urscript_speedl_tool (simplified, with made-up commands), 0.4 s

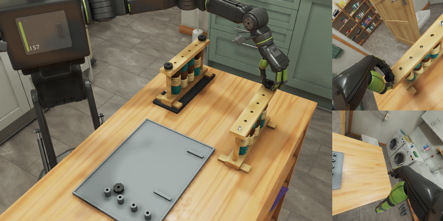R -439 597 609, 0 100 0, 34 0 -94, 96, tips 15 -12 123, 21 106 124, 4 106 125, -13 107 122, -28 104 102. L 337 755 990, 0 100 0, -67 0 74, 25, tips 15 -26 124, 24 -66 126, 6 -66 125, -9 -41 58, -21 -40 52. Base. Camera 938, -1 66 75, 100 2 0

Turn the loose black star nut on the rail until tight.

right: speedl(in_tool([-0.001, 0.000, 0.000, 0.00, 0.00, 0.00]), a=5)
right: rq_move(0)
right: set_thumb([0.000, 0.000, 0.000])
right: set_index([0.000, 0.000, 0.000])
right: set_middle([0.000, 0.000, 0.000])
right: set_ring([0.000, 0.000, 0.000])
right: set_little([0.000, 0.000, 0.000])
left: speedl(in_tool([0.000, -0.001, 0.000, 0.00, 0.00, 1.16]), a=5)
left: rq_move(227)
left: set_thumb([0.000, 0.000, 0.000])
left: set_index([0.000, 0.000, 0.000])
left: set_middle([0.000, 0.000, 0.000])
left: set_ring([-0.002, -0.004, -0.003])
left: set_little([-0.002, -0.004, -0.004])
set_base([0.000, 0.000, 0.000])
